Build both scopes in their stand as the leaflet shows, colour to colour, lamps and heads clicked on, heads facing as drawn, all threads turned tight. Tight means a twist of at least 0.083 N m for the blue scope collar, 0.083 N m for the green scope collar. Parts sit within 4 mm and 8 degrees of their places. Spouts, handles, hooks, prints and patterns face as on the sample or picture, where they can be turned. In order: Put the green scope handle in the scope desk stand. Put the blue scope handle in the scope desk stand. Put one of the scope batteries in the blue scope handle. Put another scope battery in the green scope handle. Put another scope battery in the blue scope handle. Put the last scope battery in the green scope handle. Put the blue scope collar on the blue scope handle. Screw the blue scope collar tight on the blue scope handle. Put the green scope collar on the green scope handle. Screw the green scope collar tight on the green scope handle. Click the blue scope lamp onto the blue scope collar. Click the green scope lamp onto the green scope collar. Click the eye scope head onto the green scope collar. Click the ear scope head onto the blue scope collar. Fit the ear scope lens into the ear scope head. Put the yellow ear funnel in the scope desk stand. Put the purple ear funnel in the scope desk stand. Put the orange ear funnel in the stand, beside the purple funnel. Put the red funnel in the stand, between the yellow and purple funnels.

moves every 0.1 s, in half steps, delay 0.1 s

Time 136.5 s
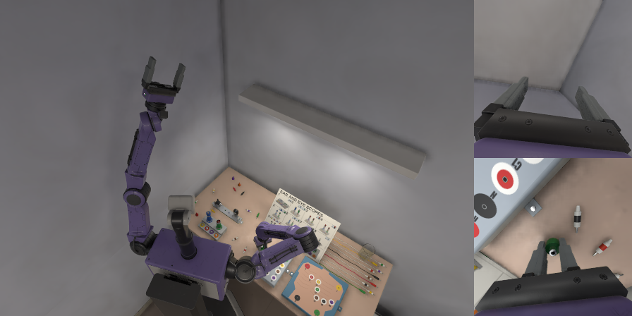C547 R536893427500600500408500462026e575778384 L447604445540412527570548553094e398728409

R457454521500466500500e486478516
R443462525500456500500e478482536
R441470529500452500500e474484545
R438474528500450500500e472486546
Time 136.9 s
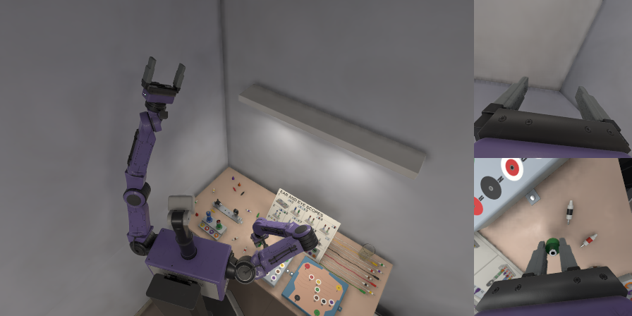C547 R531886430500600500415500448026e574774385 L447604445540412527570548553094e398728409

R437474531500450500500e471488547
R436474529498450501500
R436476529501452502500
R436476529501452502500
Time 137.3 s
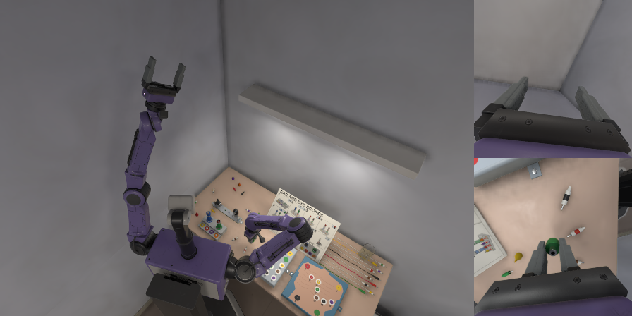C547 R520882434501600500433500426026e569772393 L447604446540412527570548553094e397728409

R438476528501450502500
R439476530500450500500
R437476531500450500500e469500539
R436476529500452500500
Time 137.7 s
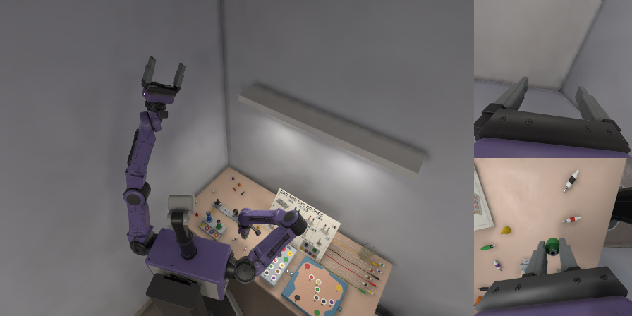C547 R510878439500600500456500410026e563770400 L447604446540412527570548553094e397728409

R436476529500452500500
R436474529501452502500
R439476530501450502500
R438476528501450502500
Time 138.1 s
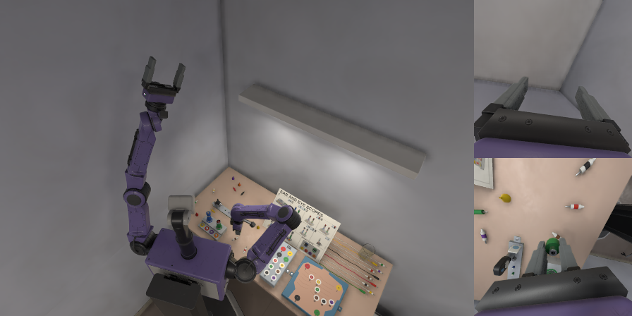C547 R500874444501600500482500402026e557770407 L447604446540412527569548553094e398728409

R438476528500450500500e466508534
R436476529500450500500e466510534
R437474531500450500500e465512532
R437474531500452500500
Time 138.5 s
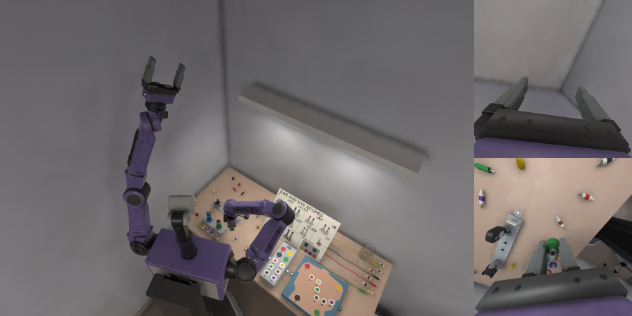C547 R489869449500600500514500401026e550772413 L447604445540412527570548553094e397728409

R437474531500452500500
R438476528500452500500
R438478528501452502500
R443480525501456502500
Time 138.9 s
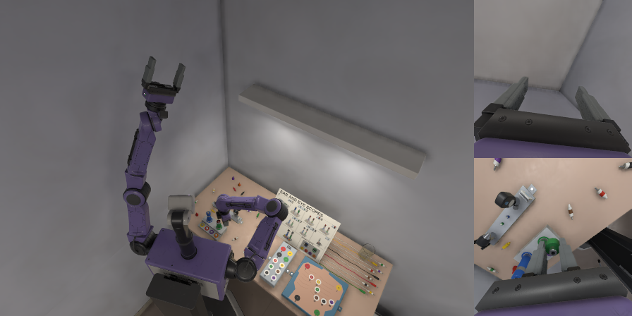C547 R480866454501600500537499407026e544772417 L447604446540412527570548553094e397728409

R451486523501460502500
R464500517500472500500e478520518
R478510509500482500500
R488512504
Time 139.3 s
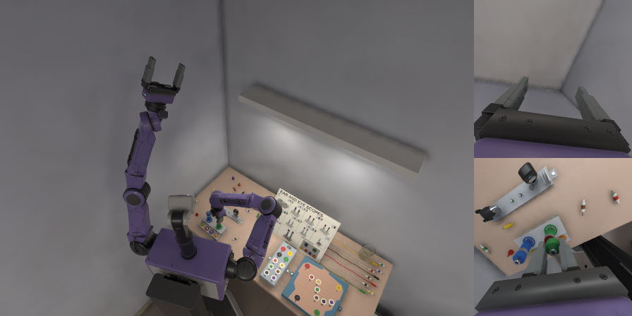C547 R471863458500600500558500418026e539774421 L447604446540412527570548553094e397728409

R496508502
hold
hold
hold
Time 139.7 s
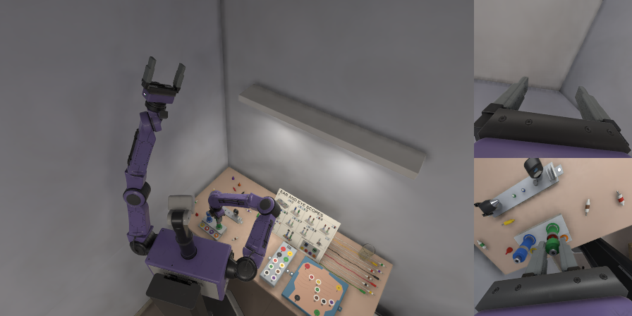C547 R470865458500600500561500420026e538776422 L447604445540412527570548553094e397728409

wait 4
R500502500
R500506500
R501510502
R501510502
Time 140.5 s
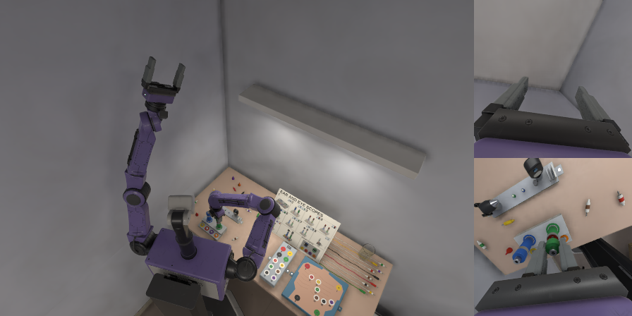C547 R470866458500600500560500420026e538777422 L447604445540412527570548553094e397728409

R501512502
R500512500
R500512500
R500512500
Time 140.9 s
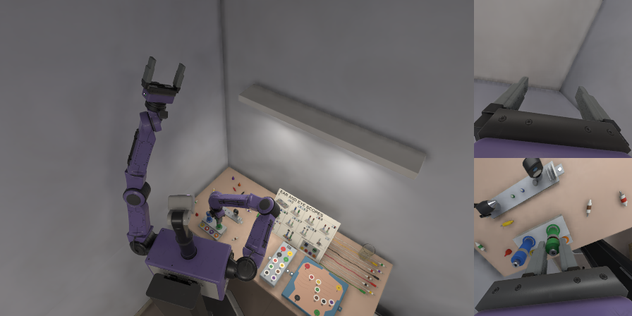C547 R470868459500600500560500420026e537778423 L447604445540412527570548553094e397728409

R500510500
hold
hold
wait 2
R500508500
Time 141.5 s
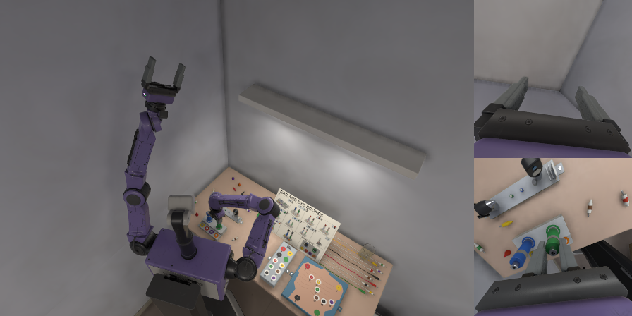C547 R470869459500600500560500420026e537778423 L447604445540412527570548553094e397728409

R500512500498506501500
R500512500498540501500
R500512500498580501500e487482500
R500512500500612500500e478472498
R500512500500628500500e474466498
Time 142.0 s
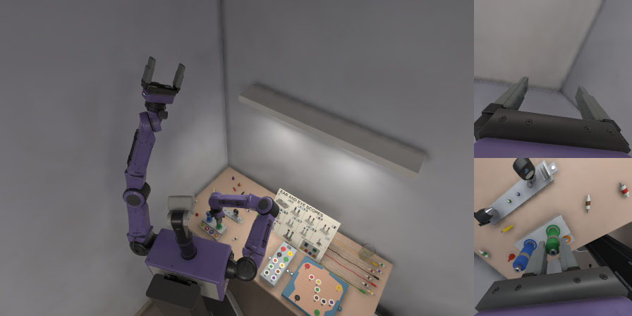C547 R470869459500600500545500411026e536777423 L447604445540412527570548553094e397728409

R500512500500632500500e469462496
R500512500498634501500e464460496
R500512500498634501500e460458494
R500512500498634501500e456458494
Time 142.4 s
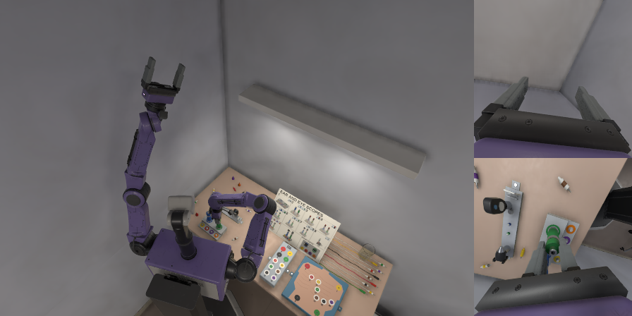C547 R470869459500600500476500403026e531770422 L447604445540412527570548553094e397728409

R500512500498634501500e453460493
R500512500500634500500e450462490
R500512500500636500500e447464490
R500512500500636500500
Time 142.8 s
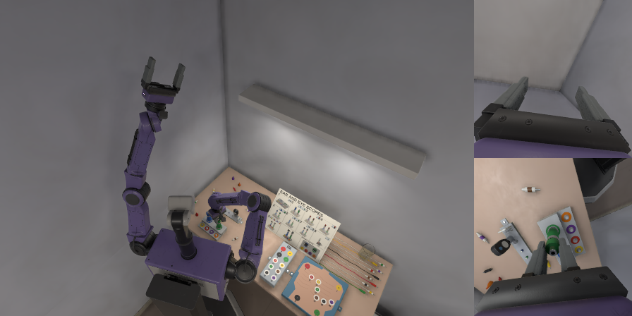C547 R470869459500600500416500445026e524763421 L447604445540412527570548553094e397728410

R500512500498636501500
R500512500498634501500
R500512500498634501500e440474484
R499512498500634500500e440478484
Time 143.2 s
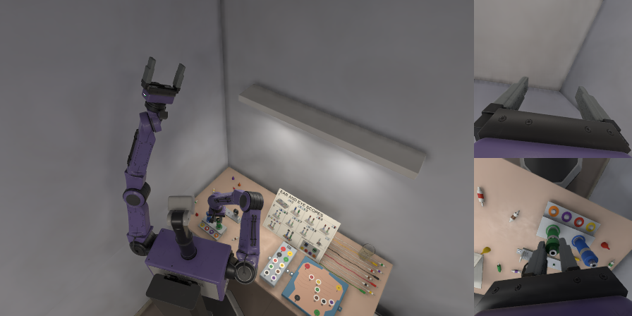C547 R470869459500600500404500527026e512755417 L447604445540412527570548553094e397728409

R499512498500634500500
R500512500500632500500
R500512500500618500500e456492489
R500510500500598500500e472496494
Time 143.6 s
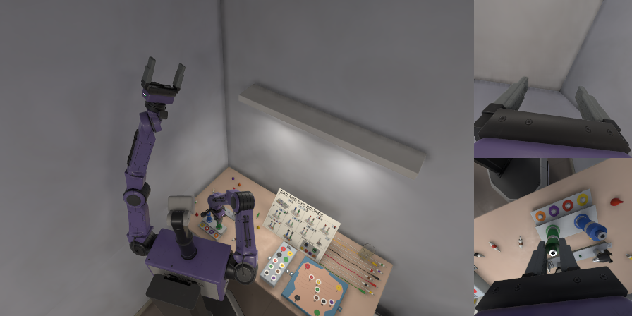C547 R470869459500600500439500580026e505752415 L447604445540412527569548553094e398728409

R500506500500564500500
R500500500499536503500
hold
hold
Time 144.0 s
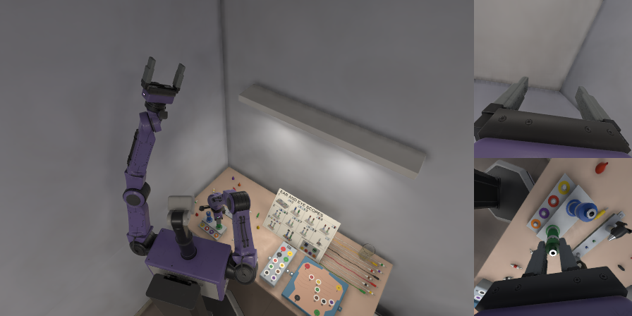C547 R470869459500600500479500598026e502751413 L447604445540412527570548553094e397728409

hold
R499500498500500500500
hold
R500500500
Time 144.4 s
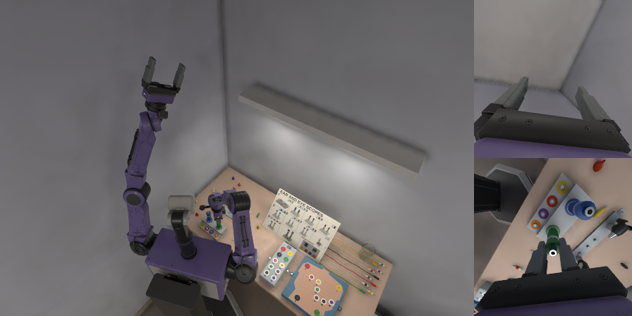C547 R470869459500600500481500598026e502751413 L447604445540412527570548553094e397728409

R500500500500500500512
hold
hold
hold
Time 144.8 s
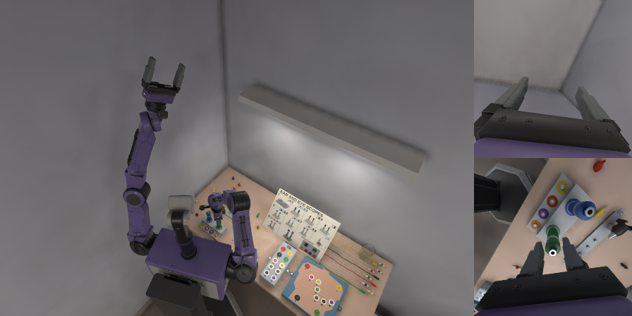C547 R470869459500600500481500598038e502751413 L447604445540412527570548553094e397728409

R500500500500476500500
R500500500500432500500
R500500500500390500500e553516519
R500500500500368500500
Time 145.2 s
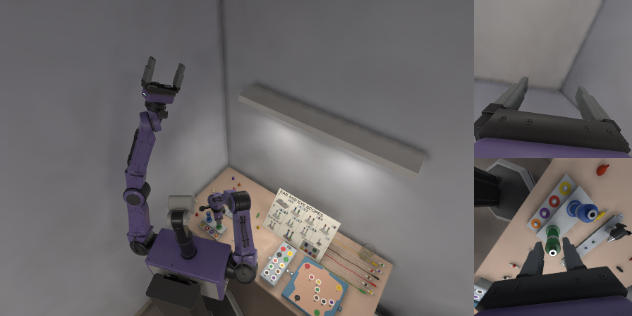C547 R470869459500600500468500595038e503751414 L447604445540412527570548553094e397728409

R500500500501358502500
R500500500501356502500e570534522
R500500500500354500500
R502500499500356500500
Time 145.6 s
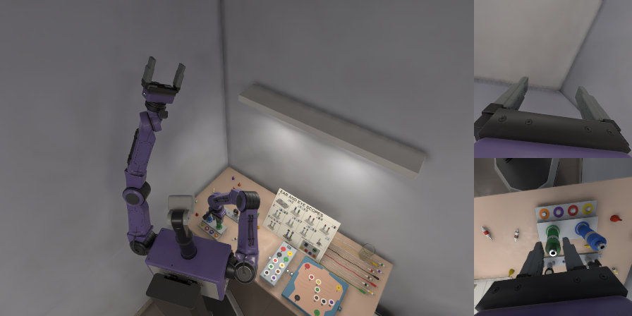C547 R470869458499600500411500546038e514755417 L447604446540412527570548553094e397728410

R501500502500356500500e564546518
R501500502501356502500
R501500502501354502500e559552514
R501500502503354501500
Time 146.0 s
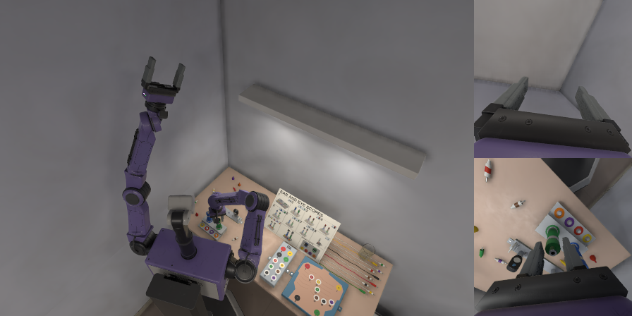C547 R470869458499600499406499467038e524762420 L447604445540412527570548553094e397728410

R502500499502354499500e549552511
R499500498502356499500
R500500500500356500500e540554508
R500500500500356500500
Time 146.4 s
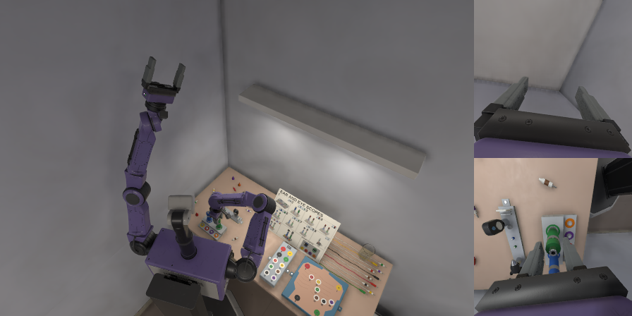C547 R470869458500600500460500408038e532770422 L447604445540412527570548553094e397728410

R501500502501354502500e534554505
R500502500501354502500
R500502500501354502500e528552501
R500500500502354499500
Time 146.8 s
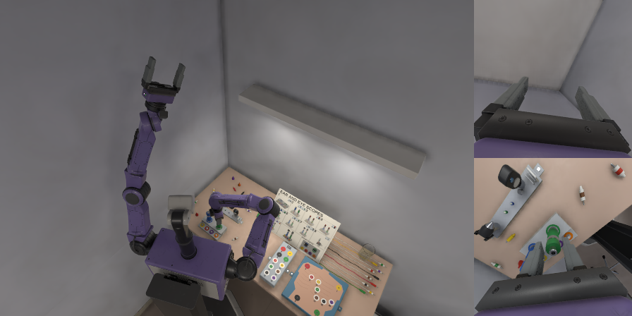C547 R470869459499600499540500408038e538779423 L447604446540412527570548553094e397728410

R500500500502354499500e521550500
R500500500502354499500
R500500500501356502500e520550499
R500500500501356502500
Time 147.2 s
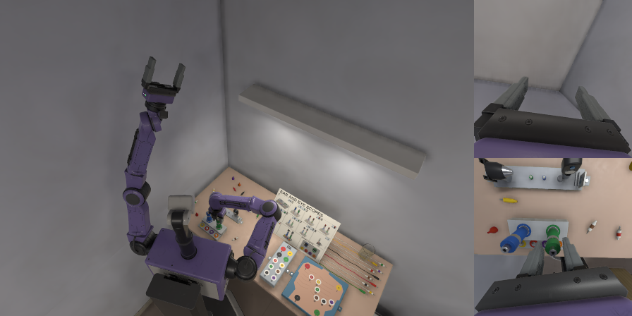C547 R470869459500600500594500467038e541786423 L447604445540412527570548553094e397728409

R502500499501354502500e514546497
R500500500500354500500
R500500500500354500500e510544497
R500500500500354500500
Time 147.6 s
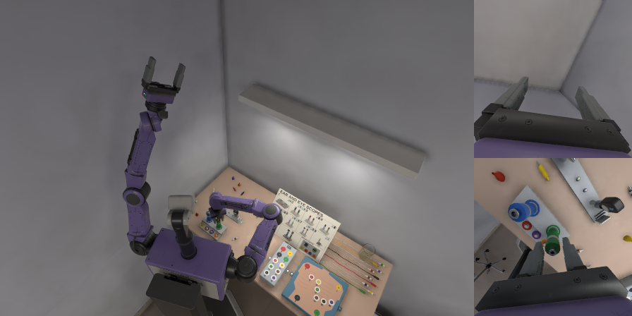C547 R470869459500600500588501547038e544794423 L447604445540412527570548553094e397728409

R500500500501364502500e509542495
R500500500501382502500
R500500500500412500500
R500500500500448500500
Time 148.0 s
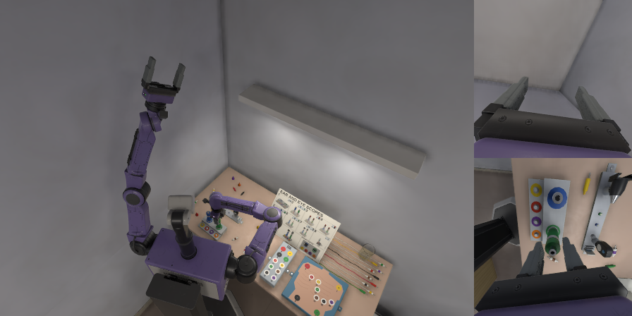C547 R470869459499600499531501595038e545800422 L447604446540412527570548553094e397728409

hold
hold
hold
hold
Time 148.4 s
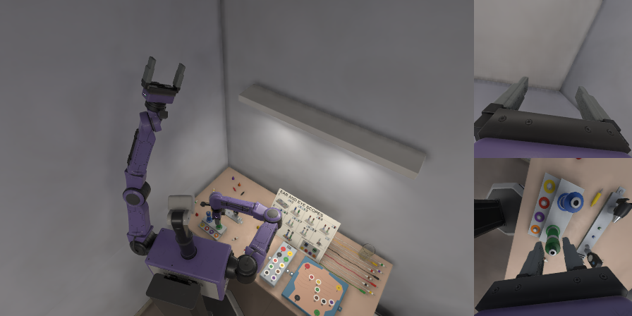C547 R470869459500600499509501600038e545801422 L447604445540412527570548553094e397728409

R500500500500500500462
R500500500502500499500
hold
hold
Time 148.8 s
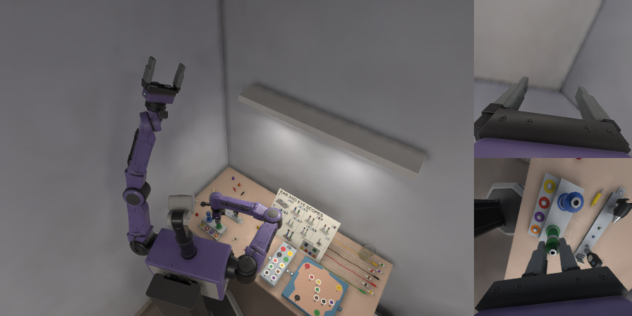C547 R470869459500600499508501600026e545801422 L447604445540412527570548553094e397728409

hold
hold
R500500500
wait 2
R500508500
R500514500500508500500e502512499
R500514500500546500500e500504500
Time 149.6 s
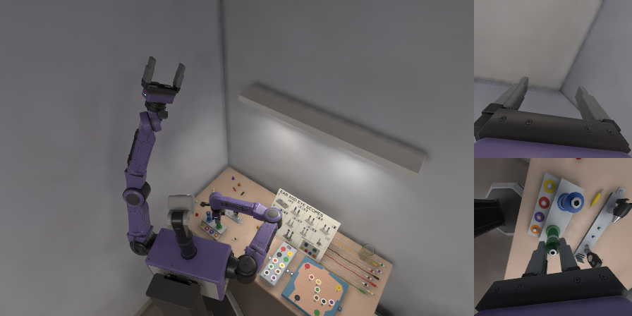C547 R470869459500600500508500600026e545801422 L447604445540412527570548553094e397728409

R500514500500590500500e498490501
R500514500498624501500e496478502
R501514502498640501500e495470503
R500514500498644501500e493468504
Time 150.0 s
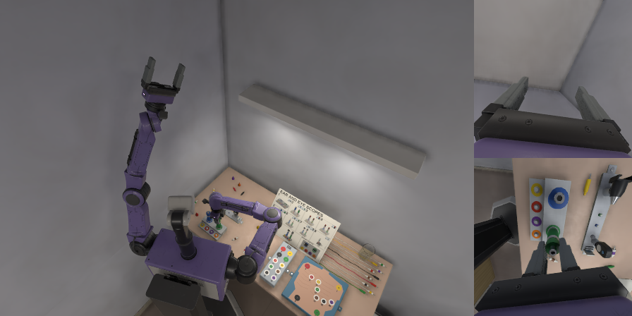C547 R470869459500600500554500584026e544798423 L447604445540412527570548553094e397728409

R500514500500646500500e492466502
R500514500500646500500e490466503
R500514500498648501500e490466503
R500514500498648501500e488464502
